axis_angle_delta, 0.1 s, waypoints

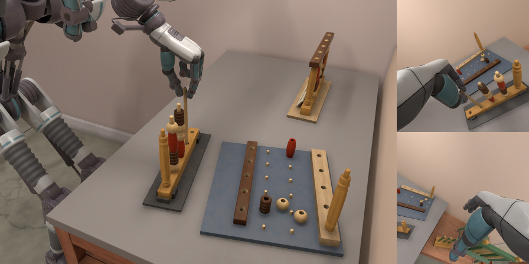R 644 -391 512, 0 0 -100, 100 0 0, 119, tips 21 -14 152, 30 130 154, 6 130 155. L 615 6 210, 4 2 -100, -97 -22 -5, 0, tips 20 -44 153, 25 -71 155, 9 -55 79. Base. Camera 1012 -674 627, -38 73 -57, 89 46 0

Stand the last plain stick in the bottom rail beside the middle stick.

right position: -0.1 0.1 0.0; rotation: 0.83 -0.55 -0.06 0.2; thumb: 0.0 0.0 0.0; index: 0.0 0.0 0.0; middle: 0.0 0.0 0.0
left position: 0.0 0.0 2.5; rotation: -0.48 0.88 -0.03 0.5; gripper: 1.0; thumb: 0.2 0.8 0.0; index: -0.1 -0.9 0.0; middle: 0.0 0.1 0.3
base: 0.0 0.0 0.0
